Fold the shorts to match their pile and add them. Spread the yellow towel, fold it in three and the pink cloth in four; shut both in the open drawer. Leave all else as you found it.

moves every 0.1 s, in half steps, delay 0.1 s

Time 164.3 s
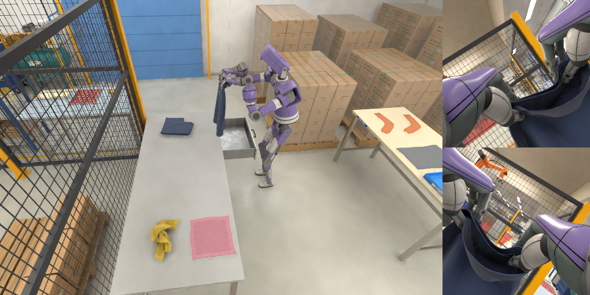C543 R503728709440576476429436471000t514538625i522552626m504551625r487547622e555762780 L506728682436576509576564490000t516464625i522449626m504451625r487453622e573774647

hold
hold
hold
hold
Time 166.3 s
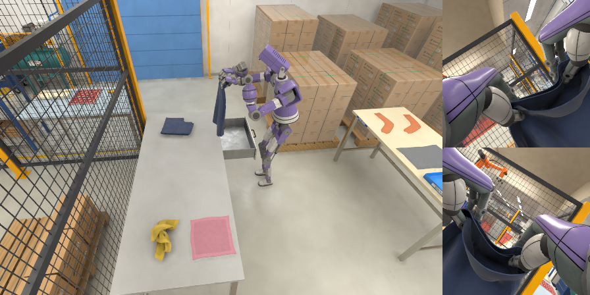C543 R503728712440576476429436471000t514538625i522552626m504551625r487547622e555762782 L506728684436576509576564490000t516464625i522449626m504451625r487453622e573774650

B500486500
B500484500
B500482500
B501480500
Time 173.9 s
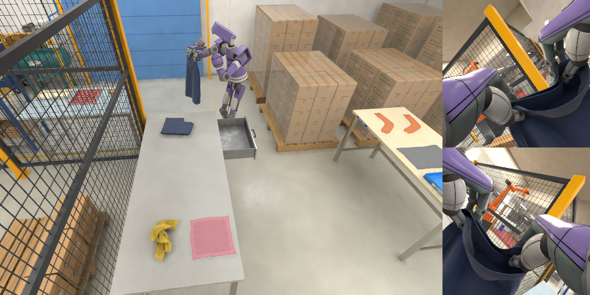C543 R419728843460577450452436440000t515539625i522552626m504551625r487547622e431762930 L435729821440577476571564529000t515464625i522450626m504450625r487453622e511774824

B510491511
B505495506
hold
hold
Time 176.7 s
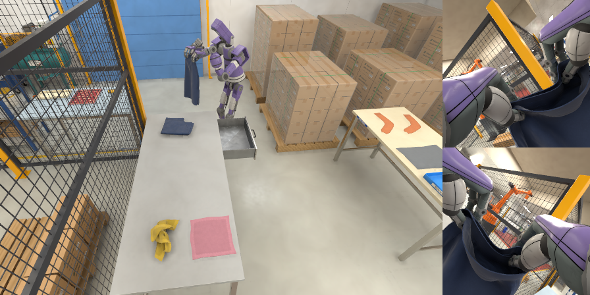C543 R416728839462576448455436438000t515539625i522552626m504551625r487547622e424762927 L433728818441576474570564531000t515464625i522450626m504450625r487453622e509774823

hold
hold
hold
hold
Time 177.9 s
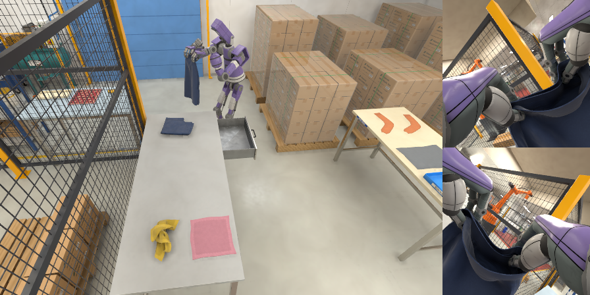C543 R416728839462576448455436438000t515539625i522552626m504551625r487547622e424762927 L433728818441576474570564531000t515464625i522450626m504450625r487453622e509774823

B514489516
B519485521
B524482527
B529479532
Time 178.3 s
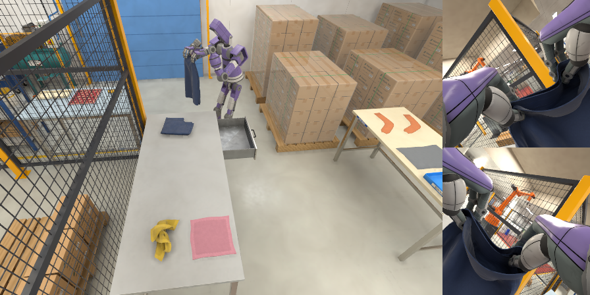C543 R413728834464576447458435436000t515539625i522552626m504551625r487547622e417762922 L431728814442576471568565534000t515464625i522450626m504450625r487453622e506774822

B533476537
B537472542
B541470546
B543469548
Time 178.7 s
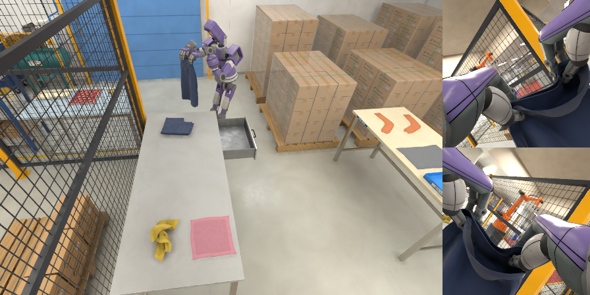C543 R406728821470576443465435432000t515539625i522552626m504551625r487547622e400762909 L426728803446576465564565542000t515464625i522450626m504450625r487453622e499774820

B546468551
B548466554
B549465555
B550464556
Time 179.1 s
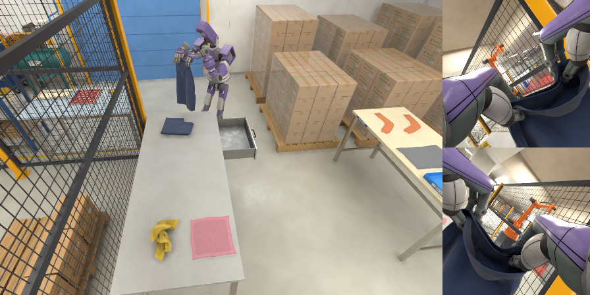C543 R398728802479576439476436428000t515539625i522552626m504551625r487547622e379762887 L421728787452576457557565551000t515464625i522450626m504450625r487453622e491774815

B550464556
B549465554
B548466553
B546468551
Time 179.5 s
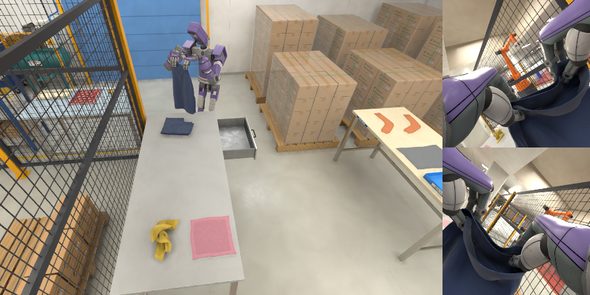C543 R392728779490576436488436424000t515539625i522552626m504551625r487547622e359762860 L417728768460576450548564560000t515464625i522450626m504450625r487453622e482774808

B544469550
B541470547
B537472542
B535474539
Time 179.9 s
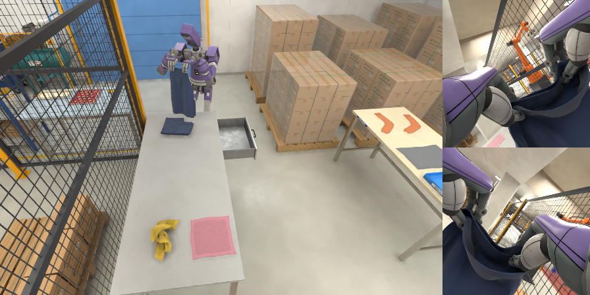C543 R391728758500577436500436423000t515539625i522552626m504551625r487547622e347762834 L418729751468577444538564566000t515464625i522450626m504450625r487453622e476774800

B531477535
B526481529
B521484524
B516488518
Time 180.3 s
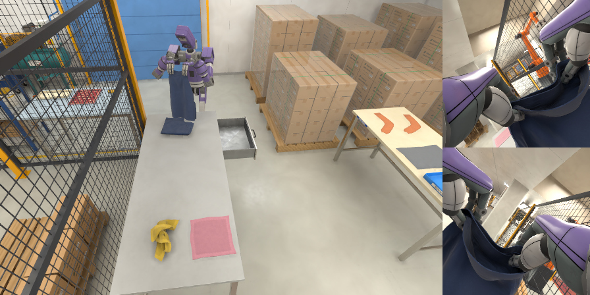C543 R392728744506577436508436424000t515539625i522552626m504551625r487547622e340762814 L419729739474577441531564570000t515464625i522450626m504450625r487453622e472774794

B510492512
B505496506
hold
hold
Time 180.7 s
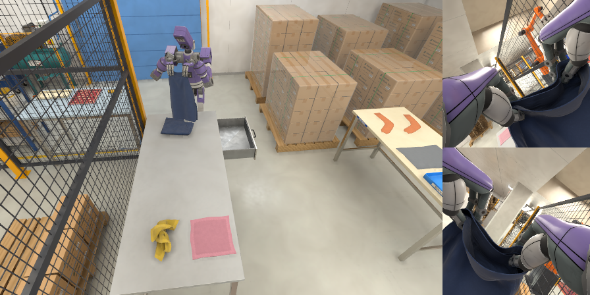C543 R393728738509577436511436424000t515539625i522552626m504551625r487547622e338762806 L420729735476577440528564571000t515464625i522450626m504450625r487453622e470774792

hold
hold
hold
hold
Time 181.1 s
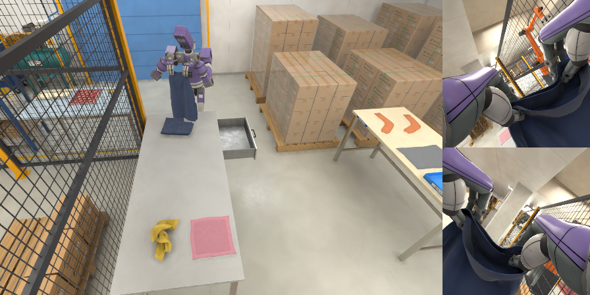C543 R394728739509576436511436424000t515539625i522552626m504551625r487547622e338762806 L421728736476576440528564571000t515464625i522450626m504450625r487453622e470774792

hold
hold
hold
L500500500
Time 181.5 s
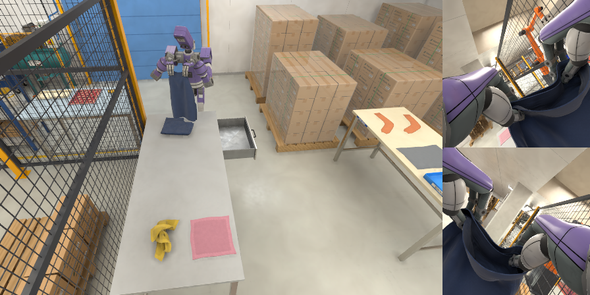C543 R393728739509576436511436424000t515539625i522552626m504551625r487547622e338762806 L421728735476576440528564571000t515464625i522450626m504450625r487453622e470774792

hold
E501501
E507511
E515522
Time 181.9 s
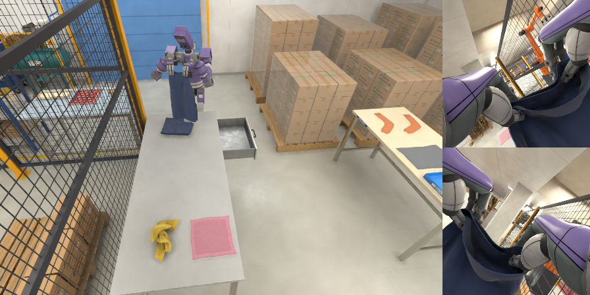C543 R393728739509576436511436424000t515539625i522552626m504551625r487547622e338762806 L421728735476576440528564571000t515464625i522450626m504450625r487453622e470774792

E518525
hold
hold
hold
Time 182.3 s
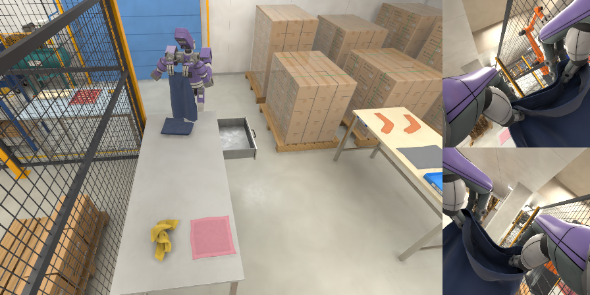C543 R393728739509576436511436424000t515539625i522552626m504551625r487547622e338762806 L421728735476577440528564571000t515464625i522450626m504450625r487453622e470774792

hold
hold
hold
hold
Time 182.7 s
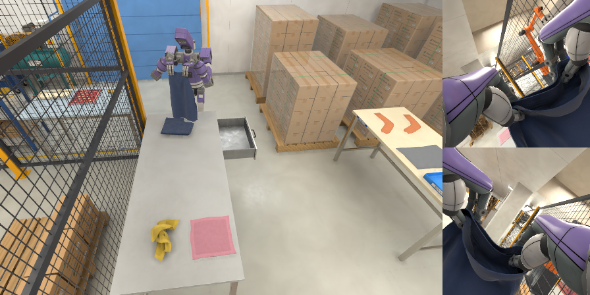C543 R393728739509576436511436424000t515539625i522552626m504551625r487547622e338762806 L421728735476577440528564571000t515464625i522450626m504450625r487453622e470774792

hold
hold
hold
R495502505 L495502505
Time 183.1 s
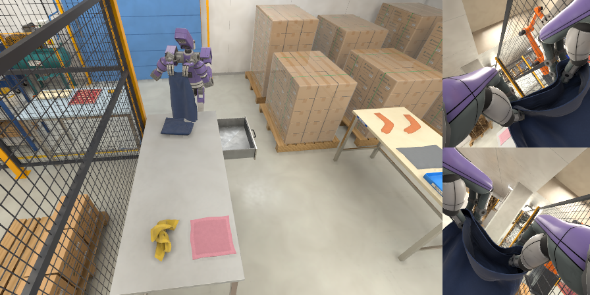C543 R393728739509576436511436424000t515539625i522552626m504551625r487547622e338762806 L421728735476576440528564571000t515464625i522450626m504450625r487453622e470774792

R490506510 L492504510
R485510515500498500500 L485508517500498500500
R479512519 L480512522e502500502
R474514524502498500500 L477514527502498500500e512496500
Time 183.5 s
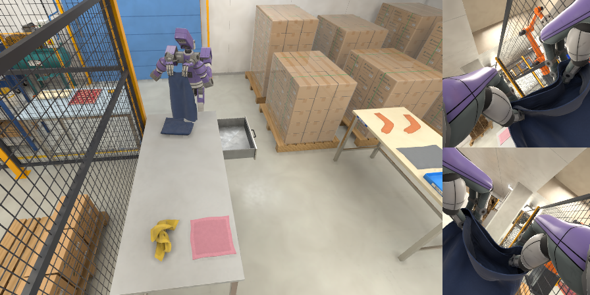C543 R392729741509576436511435424000t515539625i522552626m504551625r487547622e336763808 L419730737477576440527565571000t515464625i522450626m504450625r487453622e469775793

R471516526502496500500 L477514529502498500500e504498499
R469518529 L476516531502498500500e490504500
R469518527502498502500 L471518530502498500500e486506501
R469518527502498502500 L471516530502496500500e494498499
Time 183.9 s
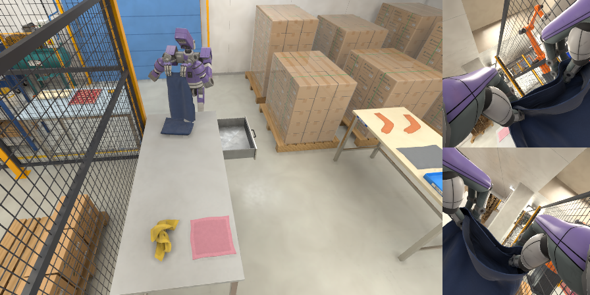C543 R386733746511577437513436424000t515539625i522552626m504551625r487547622e329767813 L414733743478577440526564573000t515464625i522450626m504450625r487453622e470776793

R471516526502496500500 L474516532e502492498
R471518528 L474518532e498496498
R469518529502498502500 L473518530502498498500e487500498
R469518527502498502500 L473516530502496498500e489494496
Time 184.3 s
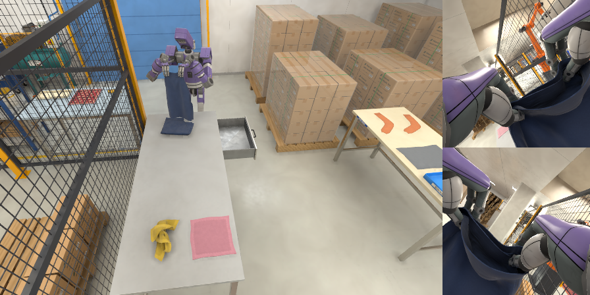C543 R379737752512578438515437424000t515539625i522552626m504551625r487547622e322771819 L408737750479578440525563573000t515464625i522450626m504450625r487453622e469775793

R469518527500496500500 L474514532e497486495
R471518526 L476516531502498500500e502482491
R471516526502498500500 L477516529502498500500e500480490
R472516524502498502500 L479514525502498500500e493486493
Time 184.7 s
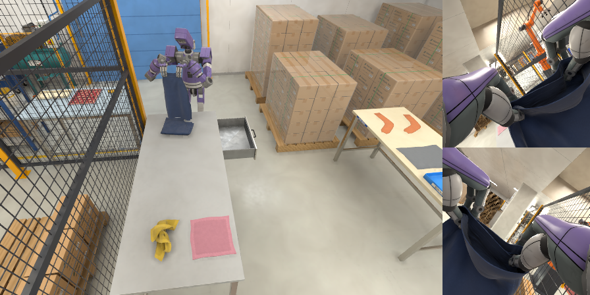C543 R373741758513578439516437424000t515539625i522552626m504551625r487547622e316774828 L402741757481578441524562574000t515464625i522450626m504450625r487453622e468773792

R476514521502498502500 L480512522e491486494
R481510516 L484508520500498500500e495484495
R486508511 L492506512e499486496
L497502507e502490498
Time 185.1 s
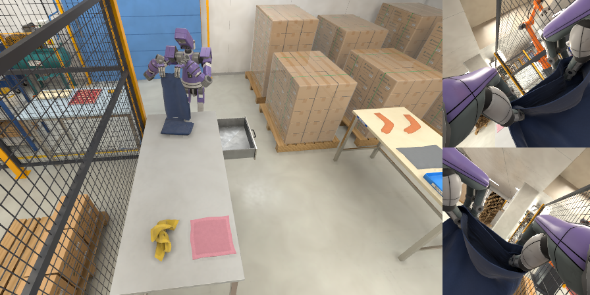C543 R368744763514579440518438423000t515539625i522553626m504551625r487547622e311776835 L397744762482579441523562575000t515464625i522449626m504450625r487453622e466770790

L500500502502500500500
hold
hold
hold
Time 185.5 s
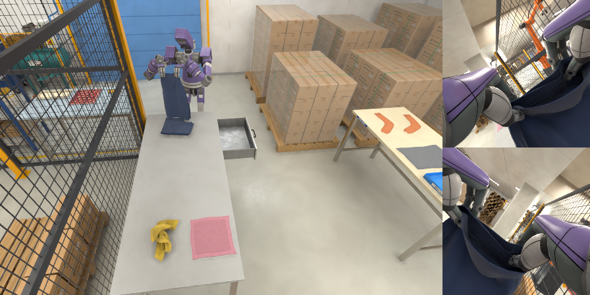C543 R367744764514579440518438423000t515539625i522553626m504551625r487547622e310776836 L397744763482579441523562575000t515464625i522449626m504450625r487453622e466769790

hold
hold
hold
hold
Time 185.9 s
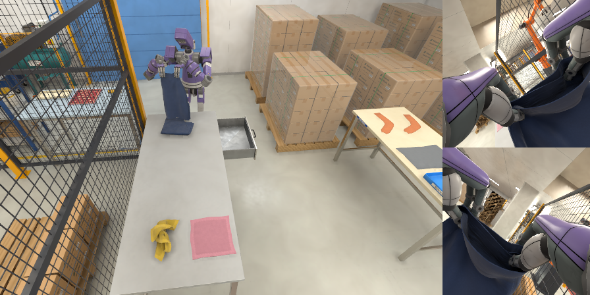C543 R367744764514579440518438423000t515539625i522553626m504551625r487547622e310776836 L397744763482579441523562575000t515464625i522449626m504450625r487453622e466769790

hold
hold
hold
hold
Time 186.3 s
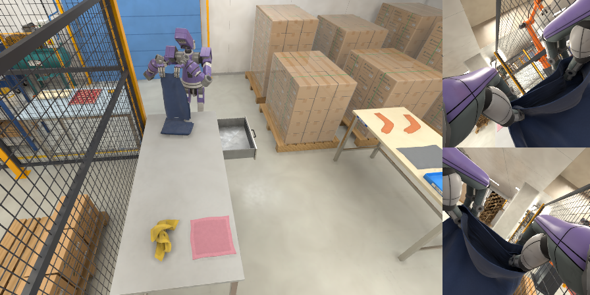C543 R367744764514579440518438423000t515539625i522553626m504551625r487547622e310776836 L397744763482579441523562575000t515464625i522449626m504450625r487453622e466769790

hold
hold
hold
hold
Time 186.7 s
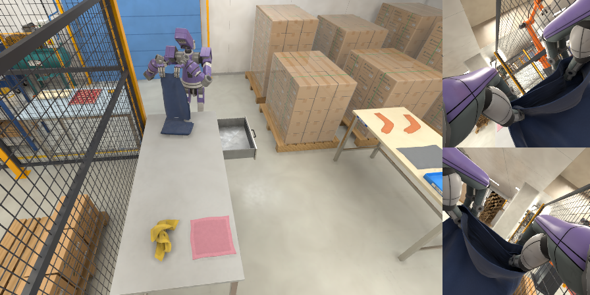C543 R367744764514579440518438423000t515539625i522553626m504551625r487547622e310776836 L397744763482579441523562575000t515464625i522449626m504450625r487453622e466769790

hold
hold
hold
hold
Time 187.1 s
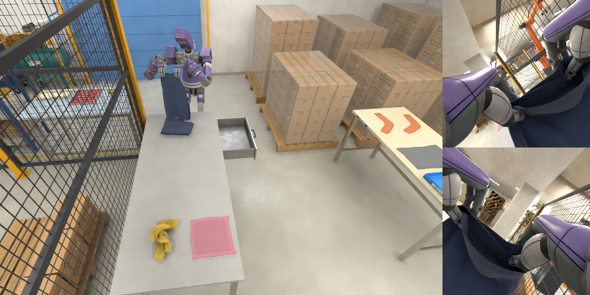C543 R367744764514579440518438423000t515539625i522553626m504551625r487547622e310776836 L397744763482579441523562575000t515464625i522449626m504450625r487453622e466769790

hold
hold
hold
hold
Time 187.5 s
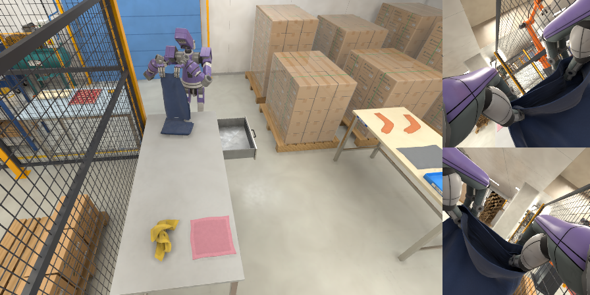C543 R367744764514579440518438423000t515539625i522553626m504551625r487547622e310776836 L397744763482579441523562575000t515464625i522449626m504450625r487453622e466769790

hold
hold
hold
R499500494 L503500493
R497502486 L502502487
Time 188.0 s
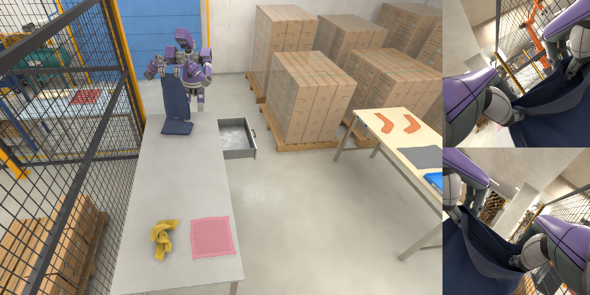C543 R367744764514579440518438423000t515539625i522553626m504551625r487547622e310776836 L397744763482579441523562575000t515464625i522449626m504450625r487453622e466769790

R498504478500498500500 L502504479
R498506472 L501506473
R499508467 L499506467
R499508464 L501508463
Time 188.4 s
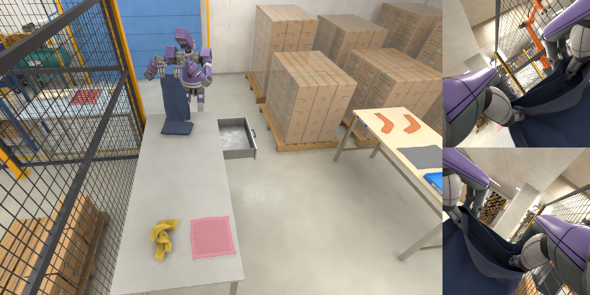C543 R367745760515579440518438423000t515539625i522553626m504551625r487547622e311777835 L396745759482579441523561576000t515464625i522449626m504450625r487453622e468770790

R501510463 L500510461
R500510461 L500510461
R498510462 L500510461
R499510464 L498510462
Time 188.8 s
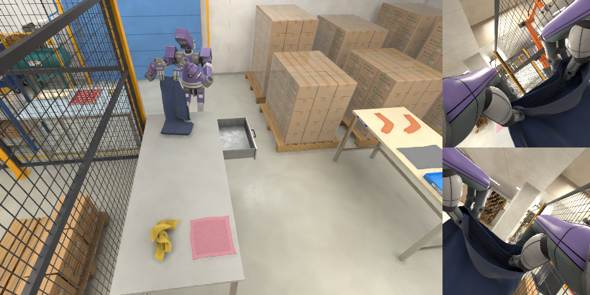C543 R367748752515579440518439423000t515539625i522553626m504551625r487547622e314778833 L396748751482579441523561576000t515464625i522450626m504450625r487453622e470771791

R499510465 L499510464
R501512465 L501510463
R501512465 L501510463e510498500
R499512464 L501512463
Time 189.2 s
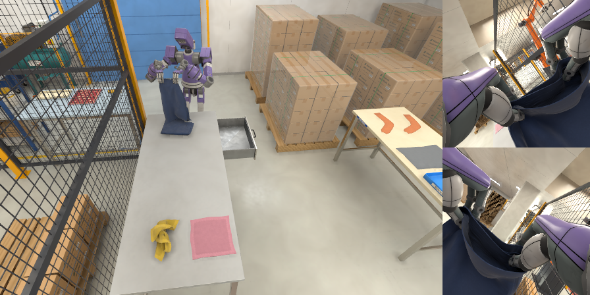C543 R367750744515579440518438423000t515539625i522552626m504551625r487547622e316778830 L396750743482579441523561576000t515464625i522450626m504450625r487453622e471772791

R499512464 L499512465
R499514465 L499512465
R499512465 L499512465
R499512465 L499514465
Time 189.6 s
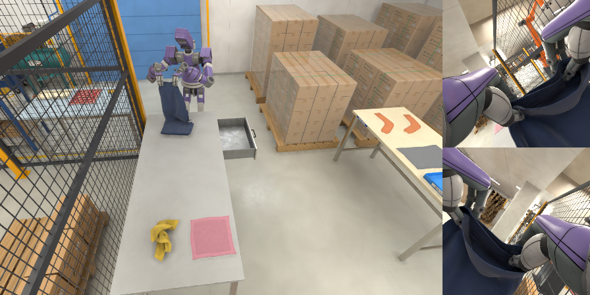C543 R367753736515579440518439423000t515539625i522552626m504551625r487547622e319779828 L395753735482579441523561576000t515464625i522450626m504450625r487453622e472772792

R499514465 L499514465
R499514465 L499512465
R498514470 L500512469
R499510476 L501510475
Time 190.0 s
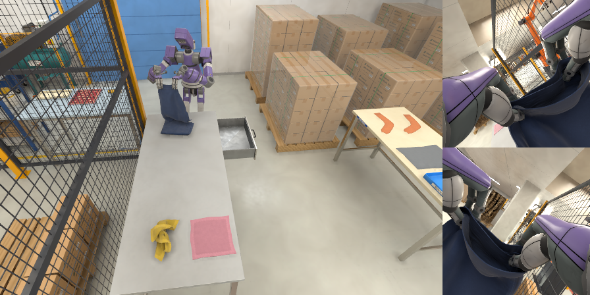C543 R366756728515579440518439423000t515539625i522552626m504551625r487547622e322779825 L395756727482579441523561576000t515464625i522450626m504450625r487453622e472773792

R500508482 L500508482
R499504486 L502504487
L501502494
R500500498
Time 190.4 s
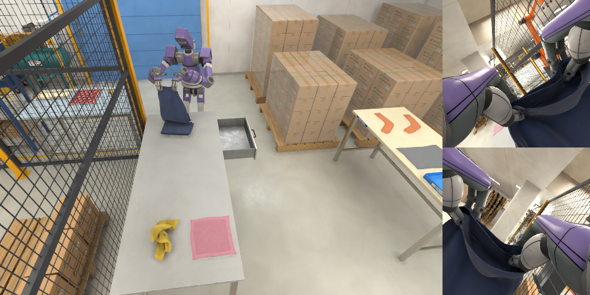C543 R366758724515579440518439423000t515539625i522552626m504551625r487547622e324779823 L395758723482579441523561576000t515464625i522450626m504450625r487453622e471773792

hold
hold
hold
hold
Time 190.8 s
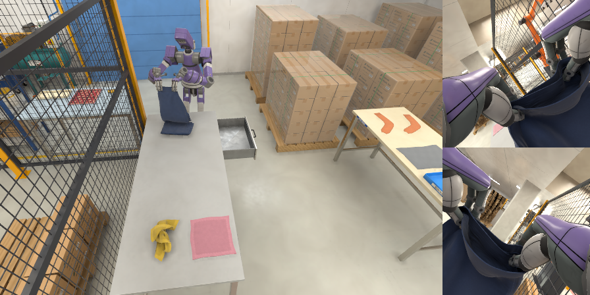C543 R366758723515579440518438423000t515539625i522552626m504551625r487547622e324779823 L395758723482579441523561576000t515464625i522450626m504450625r487453622e471773792

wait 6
R499502496 L501500496
R500506492 L502504491
R503510485 L503508485
R502512481502500502500 L504510481502500500500
R503514477 L503512477
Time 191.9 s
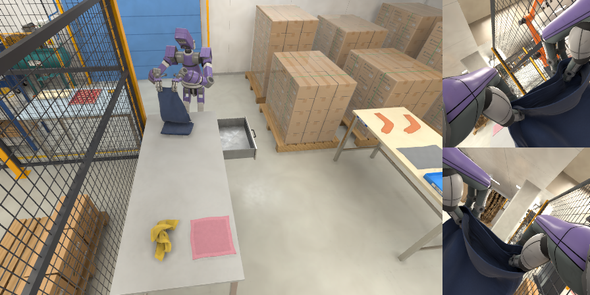C543 R366759722515579440518438423000t515539625i522552626m504551625r487547622e325779822 L395759721482579441523561576000t515464625i522450626m504450625r487453622e471773792

R505516474 L503512475
R505518473 L503514473e502494498
R503516473 L505514473502500500500
R503516473502500500500 L505514473
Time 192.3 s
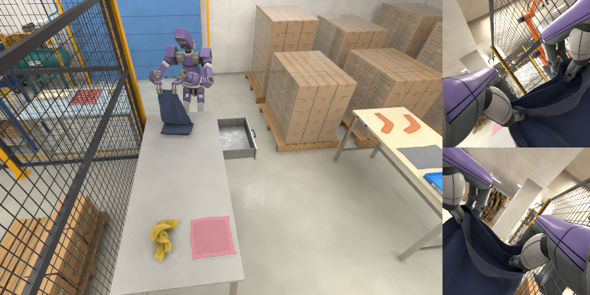C543 R367763716514580441519439423000t515539625i522552626m504551625r487547622e328779820 L396762715482579442523561576000t515464625i522450626m504450625r487453622e471773792

R503518475 L503516473
R505516474 L505514473
R505518473500502502500 L505514474502500500500
R503514477 L503512477
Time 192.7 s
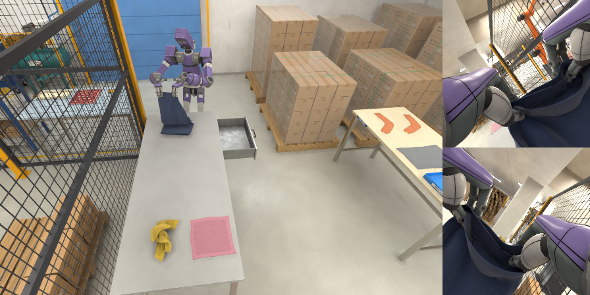C543 R368767710514580442519440422000t515539625i522552626m504551625r487547622e331778817 L397766709483580443523560577000t515464625i522450626m504450625r487453622e470772791

R502512481502500502500 L502510479
R501510485 L501508485
R502508489500500500500 L500504490
R501504494 L501502496
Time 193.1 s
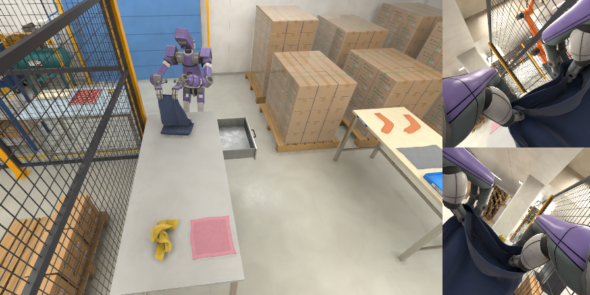C543 R368770706513581443519441421000t515539625i522552626m504551625r487547622e334777815 L397768704483581443523559577000t515464625i522450626m504450625r487453622e469772791

hold
hold
hold
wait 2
R500502498 L501500496
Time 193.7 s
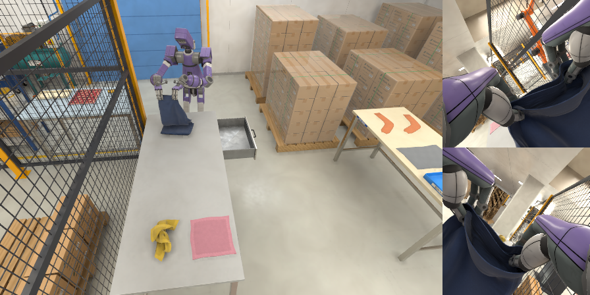C543 R369770705513581443519441421000t515539625i522552626m504551625r487547622e334777815 L397769704483581443523559577000t515464625i522450626m504450625r487453622e469772791

R501506494 L500502492502500500500
R500510490502500500500 L499504486
R499512486 L498506480
R501516484 L497508476502500498500
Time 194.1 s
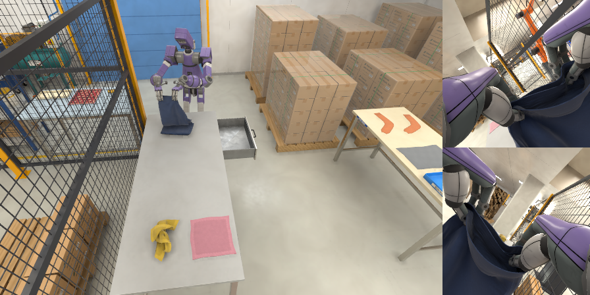C543 R369772703513581443518442421000t515539625i522552626m504551625r487547622e335777814 L397770701483581444523558578000t515464625i522450626m504450625r487453622e468771791

R500518482500500502500 L499508474
R500520482502500502500 L498510472502500500500
R500520480 L498510472
R500520480 L496508472
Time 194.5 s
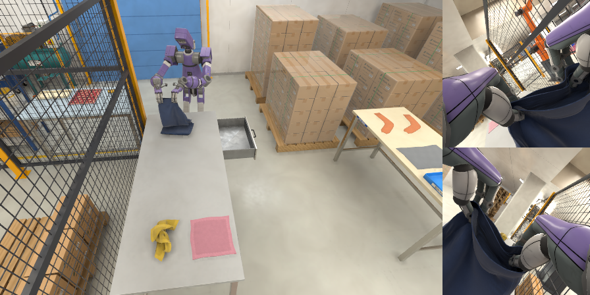C543 R369776699513582444519443420000t515539625i522552626m504551625r487547622e337776812 L397772695484582445524557579000t515464625i522450626m504450625r487453622e464769790

R500518482502500500500 L498508472502500500500
R499516484 L499508476
R499514484 L498506480
R500512488500500502500 L499506484
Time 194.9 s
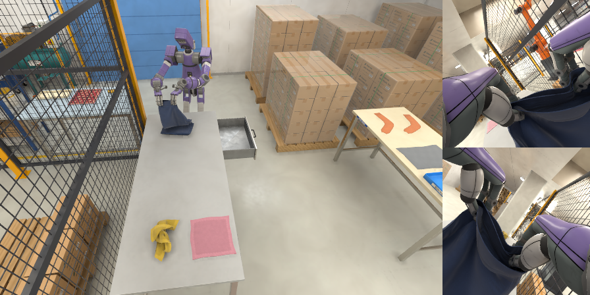C543 R369780695513583445519444420000t515539625i522553626m504551625r487547622e340774810 L396774690484583446524556579000t515464625i522450626m504450625r487453622e460766789

R500508492 L500502488500500500500
hold
hold
hold
L502500500
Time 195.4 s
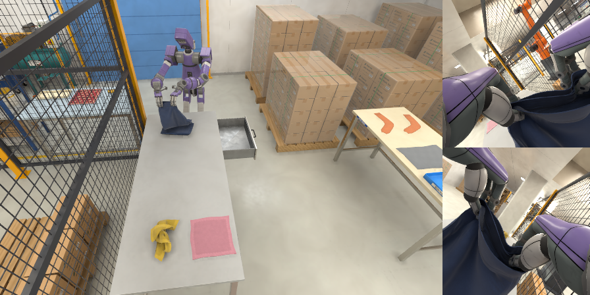C543 R369781694513583445519444419000t515539625i522553626m504551625r487547622e342774809 L396775688484583446524556579000t515464625i522450626m504450625r487453622e458764789

hold
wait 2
R498500500
R494500499 L496500501
R490500500 L492502502
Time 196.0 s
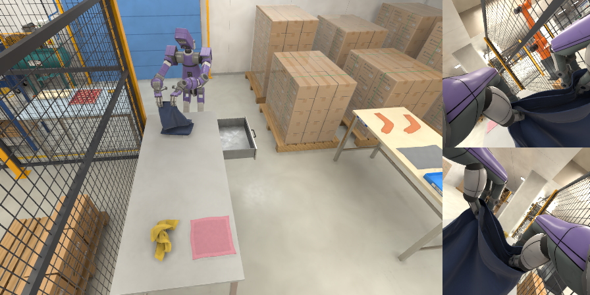C543 R369781694513583445519444419000t515539625i522553626m504551625r487547622e341774809 L396775688484583446524556579000t515464625i522450626m504450625r487453622e458764789

R484498499 L486504503
R479498498 L482504504
R475496499 L476506503
R473496499 L474508503
